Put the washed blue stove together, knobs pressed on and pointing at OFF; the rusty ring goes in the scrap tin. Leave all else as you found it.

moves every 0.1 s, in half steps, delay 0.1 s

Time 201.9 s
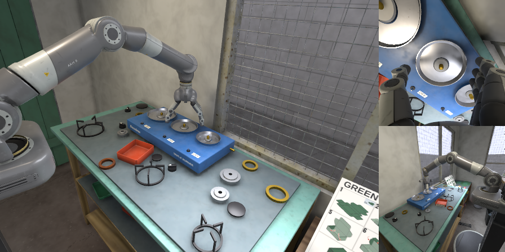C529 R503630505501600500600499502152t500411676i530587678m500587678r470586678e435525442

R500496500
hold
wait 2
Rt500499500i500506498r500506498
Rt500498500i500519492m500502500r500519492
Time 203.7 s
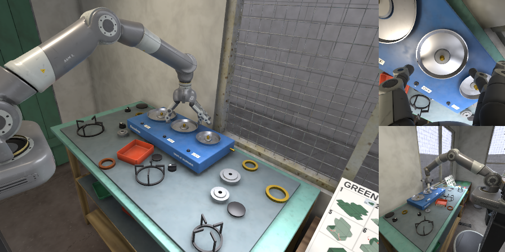C529 R501629497501600500599499489133t500421676i530623659m500577678r470625657e433519440

R489502446500528500500t500506500m500488500
R490502444500526500500t500507500m500488500
R489504446500526500500t500507499m500488500
R489504446499528502500t500508499m500488500
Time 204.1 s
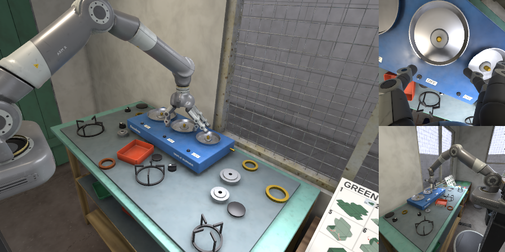C529 R499630485501600500595499468110t500428677i530623659m500562678r470625657e430511436

R489504446499528502500t500508499m500488500
R489502446500526500500t500508500m500488500
R490502444498526499500t500509500m500488500
R490504444498526499500t500510500m500488500
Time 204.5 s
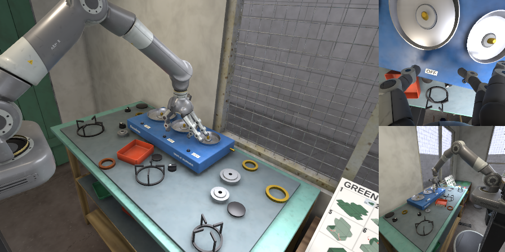C529 R496631473501600500586499448088t500437676i530623659m500548678r470625657e427505432

R489504446499528502500t500510500m500488500
R489504446499528502500t500510500m500488500
R490504444500526500500t500511500m500488500
R490504444500526500500t500512500m500489500
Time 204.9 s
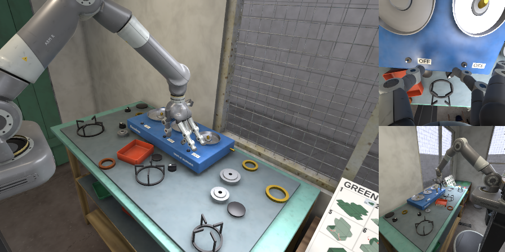C529 R494632461501600499573499431063t500448676i530623659m500534678r470625657e425500429

R489504446500528500500t500512500m500495500e496482481
R489510446500528500500t500512500m500496500
R490520447499526502500t500512500
R493540454499522502500t500512500m500498500
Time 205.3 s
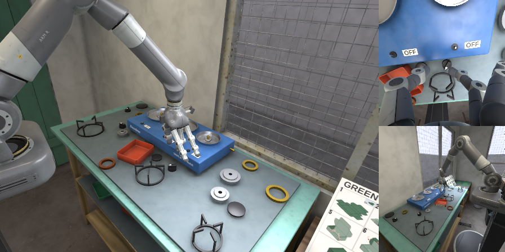C529 R491634449501600500557499418042t500461676i530623659m500526678r470625657e424496425

R493558464500518500500t500501500m500498500
R495554479498510499500t500503499i500501499m500493498r500498501
R497538493t500504500i500502498m500499500r500499500
R500518500m500501500r500500499
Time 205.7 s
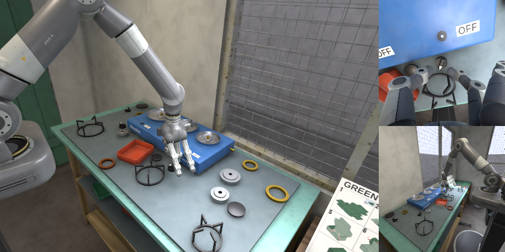C529 R490644442501600499547499412031t500467676i530622659m500521677r470623658e428499426

Rt500504500r500502499
Rm500498499r500501500
R500500500t500506498i500499500m500490497r500497503
Rt500502499i500503498m500497499r500499501
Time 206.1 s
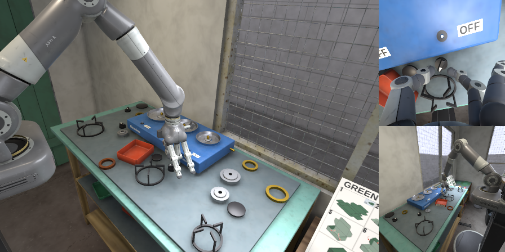C529 R490646442501600499547499412027t500472676i530622660m500522677r470625657e429501427

Rt500501500i500505496m500504501
Ri500505496m500507502
Ri500503497
R500500500
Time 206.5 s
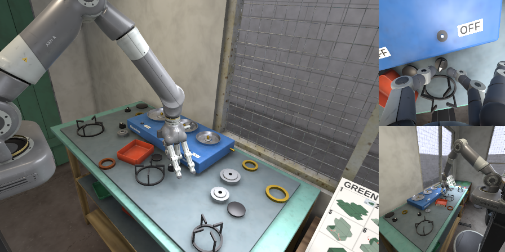C529 R490646442501600499547498412026t500474675i530624657m500523678r470625657e429501427

R500510500502504501500i500501499
R500522500502508501500i500503497
R500528500500506500500
R499526502
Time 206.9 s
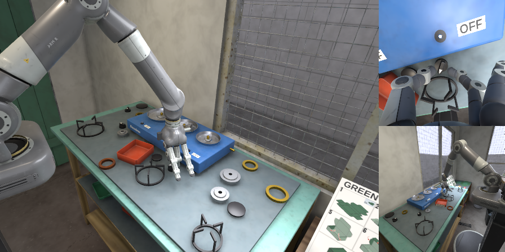C529 R490649442500600499544499410027t500473675i530622659m500524678r470625657e430502427

R499518502
R500510500
hold
R498502499
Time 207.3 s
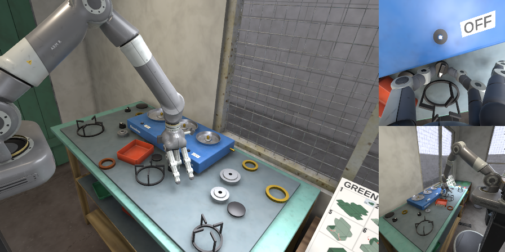C529 R490653442500600499544499410027t500473675i530622659m500524678r470625657e432505429

hold
R500500500
Rt500503500i500503497m500496500
Rt500504500
Rm500496500
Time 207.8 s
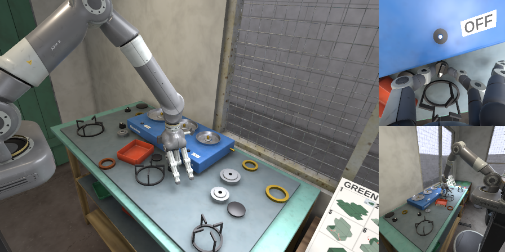C529 R490653442500600499544499410025t500474675i530622660m500522678r470625657e432505429

Rt500504500i500503497m500496500
Rt500504500m500496500
Rm500495500
Rt500504500m500495500
Rt500504500m500500499
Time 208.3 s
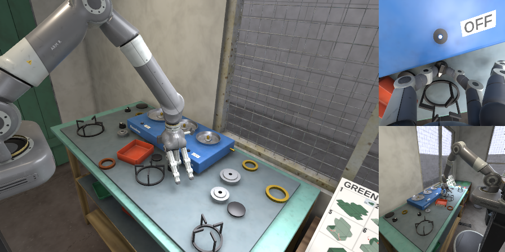C529 R490653442501600499544499410016t500479676i530621660m500518678r470625657e432505428

Rt500507498i500502498m500487495r500498501
Rt500515494i500499501m500474488r500495504
R500500500t500522490i500495504m500464481r500493506
R500486500t500521490i500493505r500492506
R499468502i500492506r500492506
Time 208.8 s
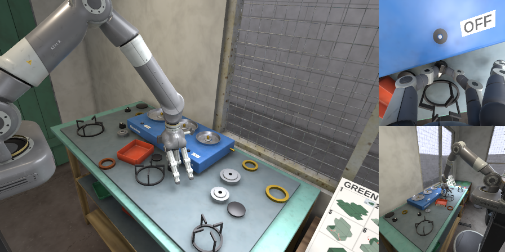C529 R490653442501600499544499410014t500481675i530618663m500518678r470620660e432505429

R498446506500490500500i500492506r500492506
R496430512500478500500i500492505r500492505
R496438517500472500500i500495503r500492505
R496454519500466500500m500464481r500492505
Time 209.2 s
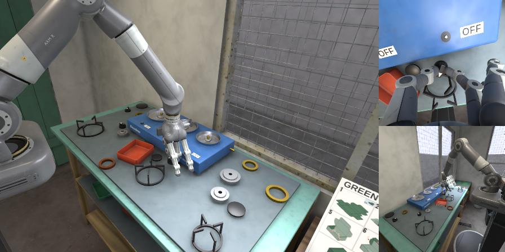C529 R490642444501600499551499414014t500481675i530609670m500518678r470611668e426498426

R497466522499464502500i500496502r500492505
R497474522499464502500i500495503r500492505
R494480523500464500500
R494482520500464500500i500496502r500497501
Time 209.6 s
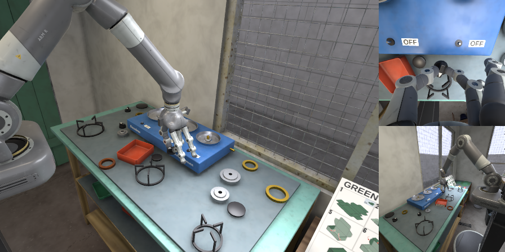C529 R489633448501600499572499431013t500481675i530603673m500518679r470601674e424494423

R495484521500464500500
R495488521500464500500
R495488521500466500500i500498501r500497501
R495490521500466500500
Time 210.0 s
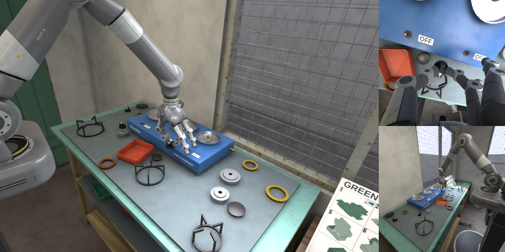C529 R488630453501600500589499454013t500481675i530599675m500518679r470598675e423493421

R494492523500464500500
R494492523502464501500
R495492521502464501500
R496494519500464500500
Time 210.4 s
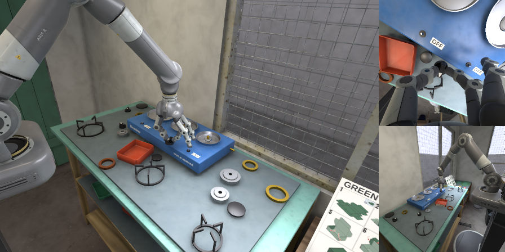C529 R486628458501600500598499480013t500481675i530598675m500518679r470595676e423492420

R495496521500464500500
R494496523500466500500
R495494521500466500500
R495494521500464500500
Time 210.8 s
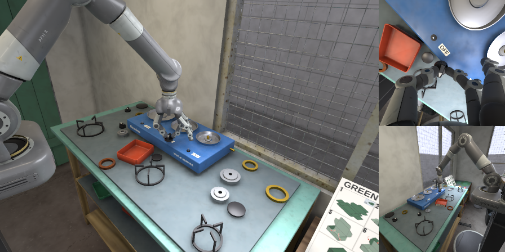C529 R485627463501600501600499508013t500481675i530598675m500518679r470595676e424492419

R495496521500464500500
R495496521500464500500
R495496521500464500500
R494496523500466500500
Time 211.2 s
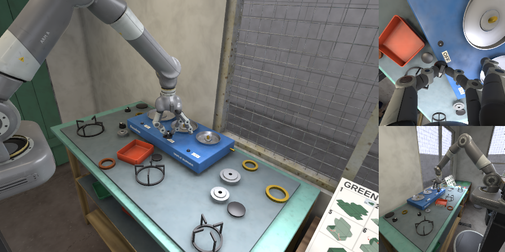C529 R484626468501600501594499535013t500481675i530598675m500518679r470595676e425493419

R495496521500466500500
R495496521500464500500
R495498521500464500500
R495500521500464500500
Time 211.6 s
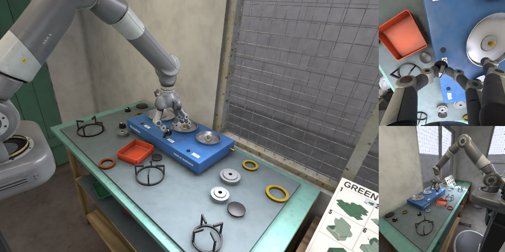C529 R483625472501600501580499559013t500481675i530598675m500518679r470595676e426494419

R495500521500466500500
R496502519500468500500
R495504514500476500500
R497506508500486500500
